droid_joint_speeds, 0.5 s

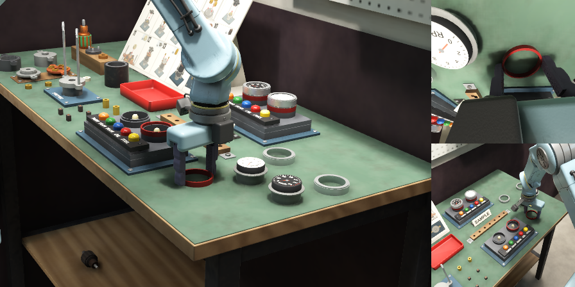R joints 10 41 -19 107 11 41 27, 515 -201 14, 0 0 -100, -99 -16 0, 57. Torso joints 502. Camera -102 -1146 496, 52 78 -36, 84 -55 3

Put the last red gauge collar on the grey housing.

[-0.19, -0.20, -0.09, 0.03, -0.14, 0.19, 0.11, 0.26, 0.000]
